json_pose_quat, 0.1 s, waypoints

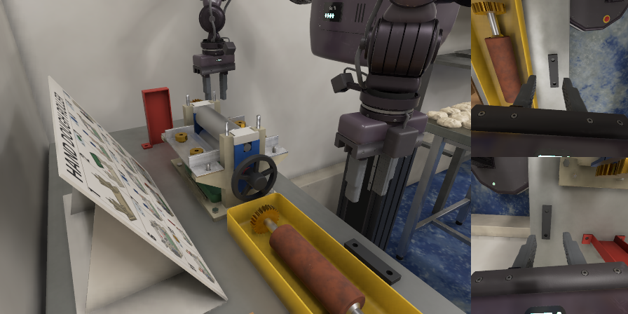R 342 -250 138, 0 1 -100, 99 14 0, 41. L 340 288 132, 0 0 -100, -99 16 0, 41. Base. Camera 696 526 391, -42 -78 -47, -88 48 -1
{"right": {"position": [0.342, -0.250, 0.138], "rotation": [0.003, -0.657, -0.754, -0.001], "gripper": 0.041}, "left": {"position": [0.340, 0.288, 0.132], "rotation": [0.002, 0.647, -0.762, 0.001], "gripper": 0.041}, "base": [0.000, 0.000, 0.000]}

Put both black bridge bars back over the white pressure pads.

{"right": {"position": [0.334, -0.264, 0.073], "rotation": [0.003, -0.687, -0.727, 0.000]}, "left": {"position": [0.332, 0.316, 0.074], "rotation": [-0.001, 0.680, -0.734, -0.001]}}
